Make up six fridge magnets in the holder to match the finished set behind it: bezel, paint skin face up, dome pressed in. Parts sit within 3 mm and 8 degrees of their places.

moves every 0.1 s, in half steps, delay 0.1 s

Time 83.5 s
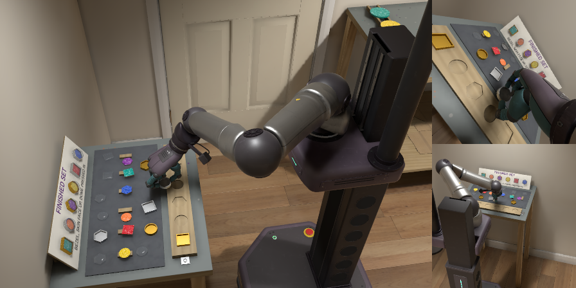C545 R461761467494599510413500450019t516523607i517570608m506544566r490542559l478540554e521671413

R555502388507498503500
R550502397507500503500
R538506422505500503500
R527510446
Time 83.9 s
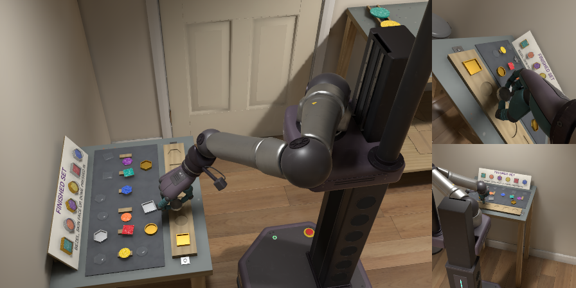C545 R470762448492599514414500450019t516523607i517570608m506544566r490542559l478540554e544666402

R514512475502500502500
R506510491
hold
hold
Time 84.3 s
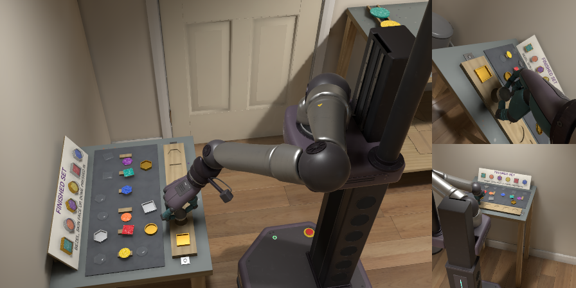C545 R473764442492598515414500450019t516523607i517570608m506544566r490542559l478540554e552667399

R500500502
hold
Rt501503499
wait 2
R503498504
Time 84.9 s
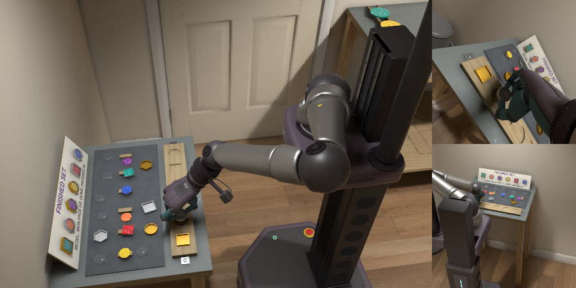C545 R473764442491598515414500450019t517523607i517570608m506544566r490542559l478540554e552667399

hold
R501498504
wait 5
R503510504
R503522504
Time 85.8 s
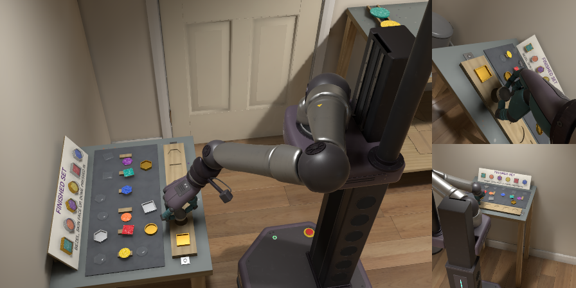C545 R473764443491598515414500450019t517523607i517570608m506544566r490542559l478540554e552667399

R503526504
R502520502
R502512502
R502508500
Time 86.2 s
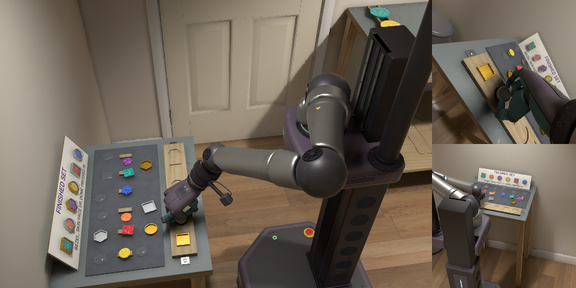C545 R473768443492598516414500450019t517523607i517570608m506544566r490542559l478540554e551671398

R502506498
R503506495
hold
R504500499
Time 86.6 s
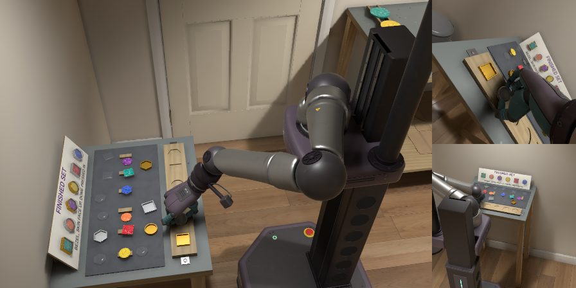C545 R473769442491598515414500450019t517523607i517570608m506544566r490542559l478540554e551672398

hold
hold
Rt500502500i500498500
Rt500499500i500499500
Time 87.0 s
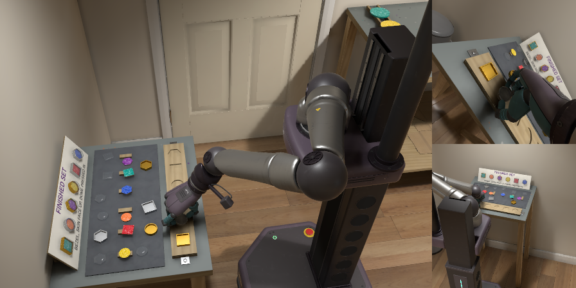C545 R473770442491598515414500450019t517523606i517570608m506544566r490542559l478540554e552672398

Rt500498500i500502500
Rt500497500i500503500
hold
hold
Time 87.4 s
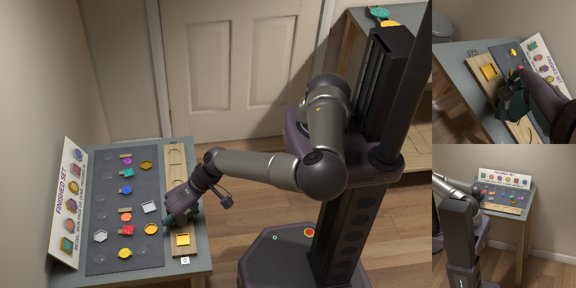C545 R473770442491598515414500450021t517521607i517571608m506544566r490542559l478540554e552672398

R503494504i500502500
R503484504
R496470511498502500500i499502500m500500501r500500501l500500501
R488460525496506501500i499500500m500500504r500500503l501499502
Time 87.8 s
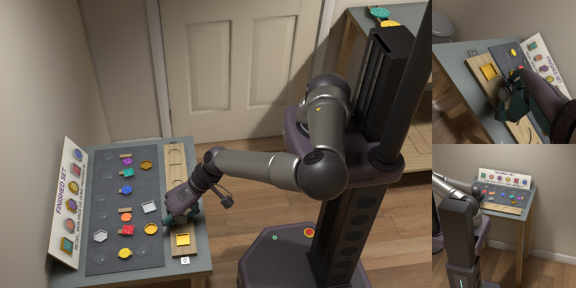C545 R473769442491598515414500450024t517520607i517573608m506544566r490542559l478540554e552671398

R473462552496512499500m500500506r500500504l501498503
R456476583493518497500t499500500m500500506l501498503
R444490606491522498500r500500502l500500502
R438496617489524498500r500500502l500500502
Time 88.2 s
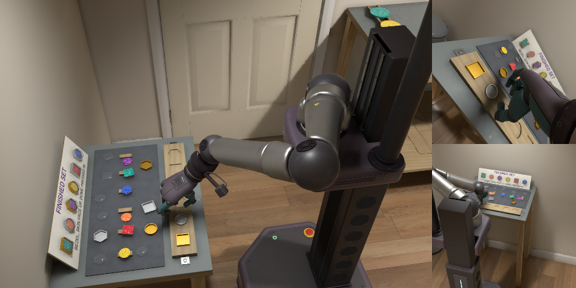C545 R470763447492599514412500453024t517520607i516574608m506543571r490542562l479539556e545667401

R437498621489526498500m500500501r500500502
R437498621489526498500l500500502
R437498621489526498500r500499501
R439498621491526498500r500499501e401512581
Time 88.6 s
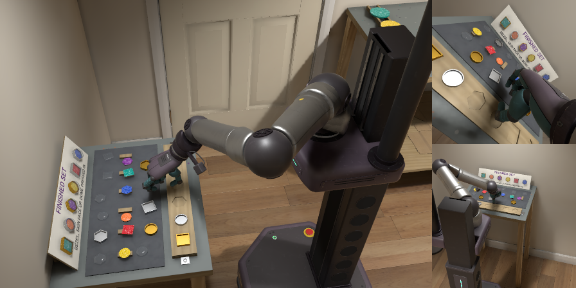C545 R459763467496600509406499467024t516520607i516574608m506543574r490542564l479538558e524668411

R440498617491526498500e412512583
R443500610491524498500r500499501e422514582
R452504592491520498500e438514570
R466508569494516499500
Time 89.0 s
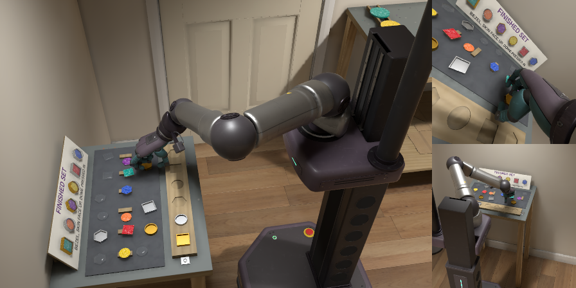C545 R448763487499600503402500482024t516520607i516574608m506543574r490541565l478539560e507670426

R481510540
R493510520
R499508506
hold
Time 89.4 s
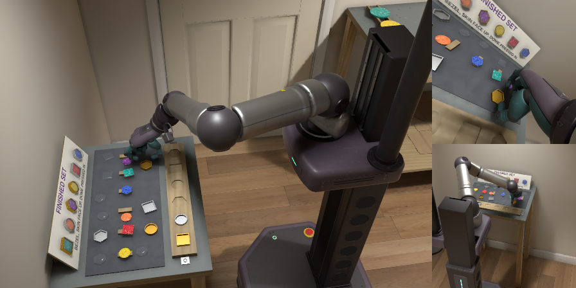C545 R442765498500600500400500491024t516520607i516574608m506543574r490540566l478539560e501672433

hold
hold
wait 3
R502514502500502500500
R502530502
